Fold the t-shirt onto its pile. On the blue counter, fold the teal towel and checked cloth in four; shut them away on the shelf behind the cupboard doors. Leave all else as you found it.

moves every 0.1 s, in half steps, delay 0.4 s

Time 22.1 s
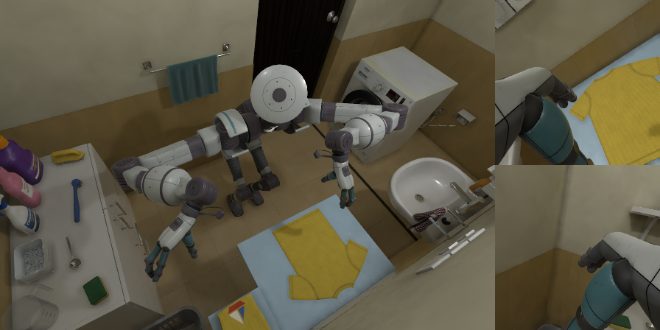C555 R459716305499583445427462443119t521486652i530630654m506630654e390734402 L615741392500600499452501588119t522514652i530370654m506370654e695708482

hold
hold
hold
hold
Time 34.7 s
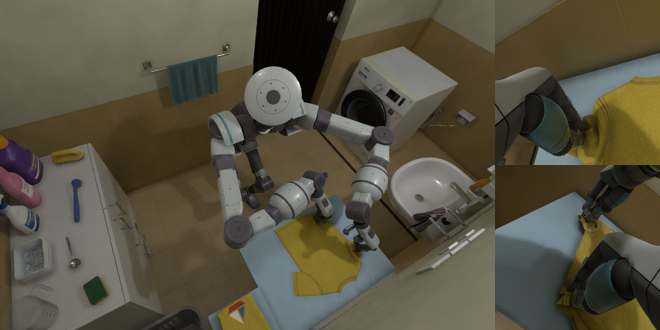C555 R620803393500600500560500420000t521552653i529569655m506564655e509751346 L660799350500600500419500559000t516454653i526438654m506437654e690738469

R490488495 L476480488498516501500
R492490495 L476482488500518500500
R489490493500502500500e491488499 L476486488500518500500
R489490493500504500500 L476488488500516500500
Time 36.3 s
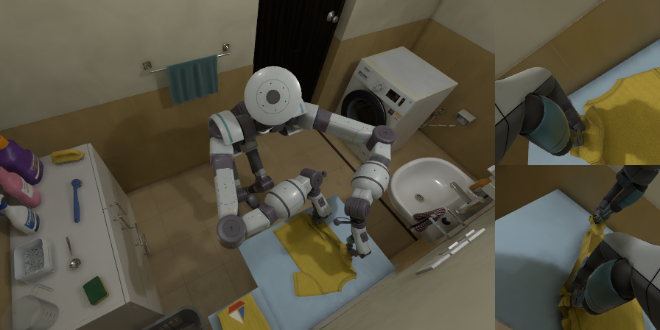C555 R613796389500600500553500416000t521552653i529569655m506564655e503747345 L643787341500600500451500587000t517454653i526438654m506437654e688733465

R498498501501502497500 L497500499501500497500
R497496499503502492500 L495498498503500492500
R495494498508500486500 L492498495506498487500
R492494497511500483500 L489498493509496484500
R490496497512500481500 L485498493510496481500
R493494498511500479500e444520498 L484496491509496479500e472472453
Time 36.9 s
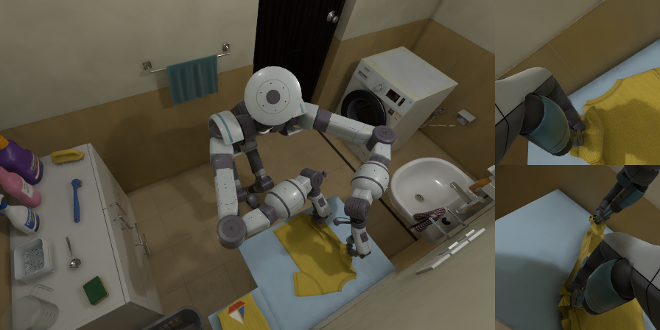C555 R613796389500600501553500415000t521552653i529569655m506564655e503747345 L643788341500600500451500587000t517454653i526438654m506437654e688733465

R493494498510500477500 L484496491510496477500
R493492498512500476500 L485496493510498477500
R493494498512500476500 L485498493511498479500
R493496498513500478500 L486496492511496479500
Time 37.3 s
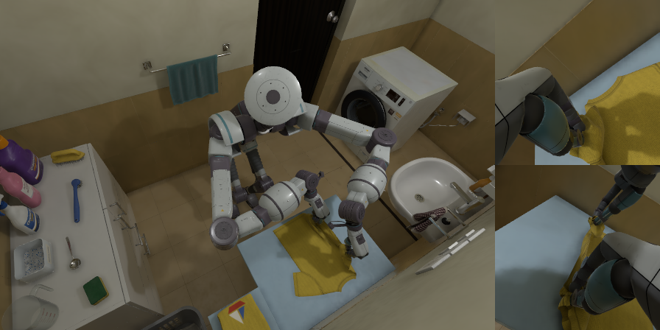C555 R612795389511599507553500415000t521552653i529569655m506564655e494751344 L641787340510599506450500586000t517454653i526438654m506437654e684731458

R495494498513502478500 L486498490511496479500
R492496497512502476500e440528510 L484498491510496477500
R490498497510500477500 L484502491509496477500
R488500496510500477500 L481506490509496477500
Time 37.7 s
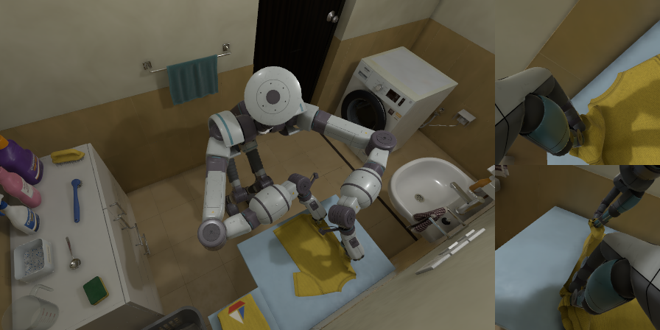C555 R611793389527595515553499415000t521552653i529569655m506564655e483756344 L638786339525596513448502585000t517454653i526438654m506437654e678726449

R487506494513500478500 L479512489509498479500e457486454
R485510493513500478500 L478516487511498479500
R482512492512500476500 L476516488510498477500
R482512492512500476500 L475518486509498477500
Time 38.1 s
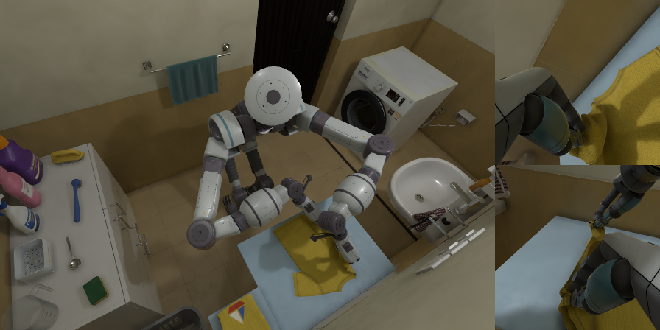C555 R610791389542588523552498414000t521552653i529569655m506564655e471762346 L636786337539590521446504584000t517454653i526438654m506437654e671723439

R482512492512500476500 L475520486509498477500
R485512493512500476500e437528530 L476520488509498479500
R483516494512500476500 L476522488509498479500
R482516492510500477500 L475522486509498477500
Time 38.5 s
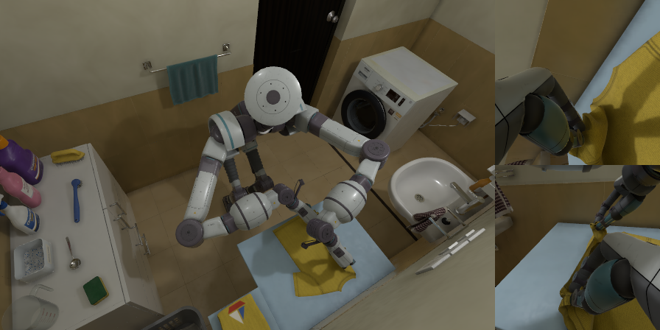C555 R608792388555578530551497414000t521552653i529569655m506564655e458769350 L632788335551581528445506583000t517454653i526438654m506437654e661721429

R479524491511500479500 L473530485509498479500
R478528487512500481500 L470534483510500481500e442516460
R479530489509500484500 L475534486507500485500e449516466
R484524491506500487500 L481526488505500490500
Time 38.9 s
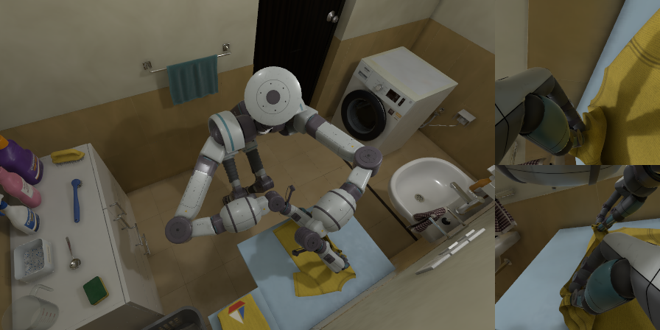C555 R605794386566565536551496414000t521552653i529569655m506564655e445775356 L628792333562571534444509583000t517454653i526438654m506437654e651722420

R490516497 L490516495502500495500m501510495
hold
hold
hold
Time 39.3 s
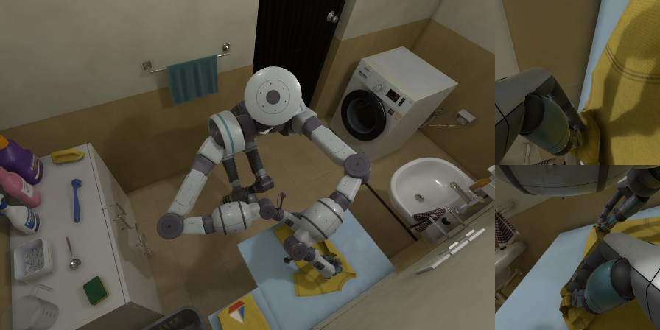C555 R601799384574553541551496414000t521552653i529569655m506564655e434781364 L622798330570560539445511583000t517454653i526438654m506437654e640726412

R500500500 L499500498
hold
hold
hold
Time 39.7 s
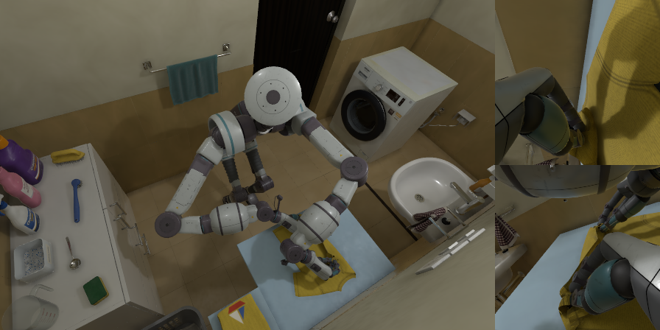C555 R600800384576551541550495414000t521552653i529569655m506564655e431783366 L621800330572557539445511583000t517454653i526438654m506437654e637727410

R503498501502500499500 L505498502
R505498502501500497500 L508496503
R508498503503500497500 L512492504
R510498505502500495500 L515492505
R513498506502500495500 L518494508
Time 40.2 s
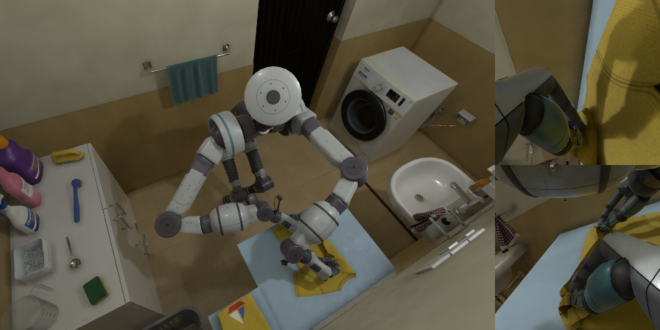C555 R600800383576551541550495414000t521552653i529569655m506564655e431783366 L621800329572558539445511583000t517454653i526438654m506437654e637727410

R514500508502500495500 L519498510
R511502507502500495500 L519500510
R511506507502500495500 L518504508
R508506505 L514504508
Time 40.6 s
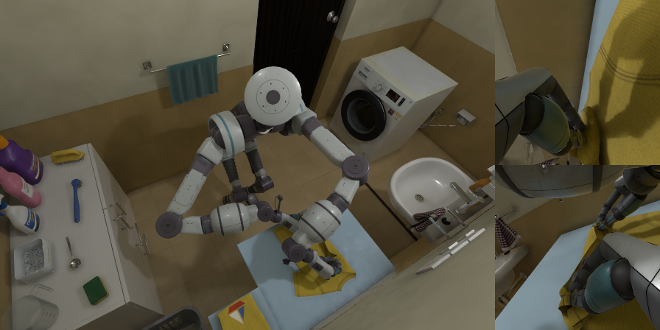C555 R601800384577548542550496414000t521552653i529569655m506564655e432785366 L623799330572558539445511583000t517454653i526438654m506437654e639726411

R508504503501500497500 L510504505
L505502502
hold
hold
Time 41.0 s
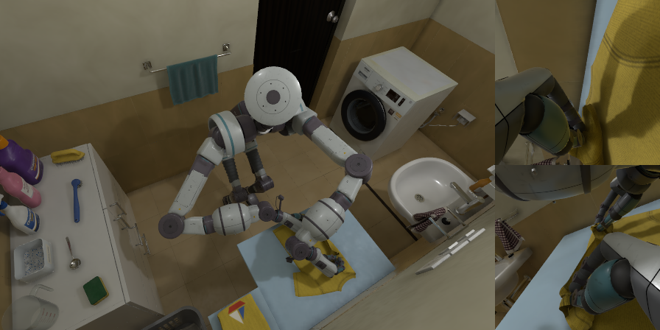C555 R604800385578545543550496414000t521552653i529569655m506564655e434788367 L627799332572558539445511583000t517454653i526438654m506437654e643726413

hold
hold
hold
hold
hold
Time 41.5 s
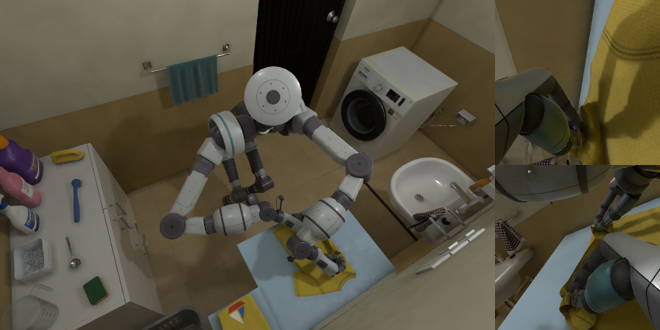C555 R605800386579544543550495413000t521552653i529569655m506564655e435790367 L628799333572558539445511583000t517454653i526438654m506437654e644726414

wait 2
R498502501t503522491i500485494m501494496 Lt507477491i503514494m501506496
R497502499t501502497i500500498m500507499 L497500499t506494497i503497499m500492499
R495500498t500482500i500515500m500518500 L497502497t504513500i502481501m500480501
R495500498t501480500i500519500m500524501 L494502496t503519501i501475501m500476501e492494497
R492500497t500474501i500518500m500518500 L494502496t503523501i501475500
R492500497t500486500i500508500m500509500 L492500497t501512501i501487500
R492500497t499494500 L492502497t500503500i500496500
R494500496t500499500e493490498 L492500495
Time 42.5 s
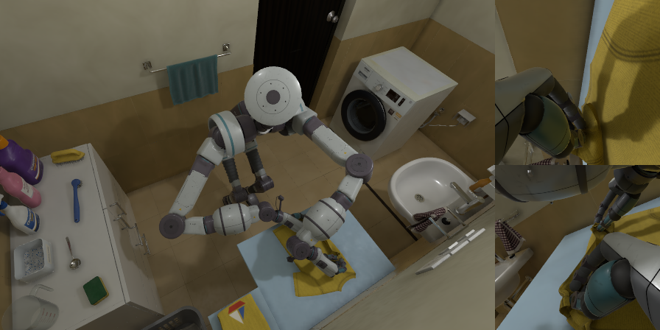C555 R604800386579544543550495413009t521546652i530576654m506575654e434790367 L628799333572558539445511583010t520457652i529429654m506425654e643727414

R494500496e491490499 L492502497
R492500497e492492501 L492502497
R490500497e490494502 L492502497
R492500497e490494502 L492500497
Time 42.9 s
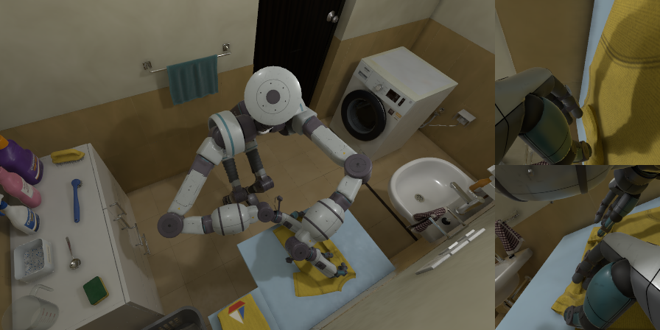C555 R603801385579544543550495413041t521527653i530589654m506588655e433789368 L626800332572558539445511583042t521473653i530411655m506411655e642726413

R494500496e492494501 L494500496502500499500
R494500496 L494500496
R495502498
R495500498 L495500498
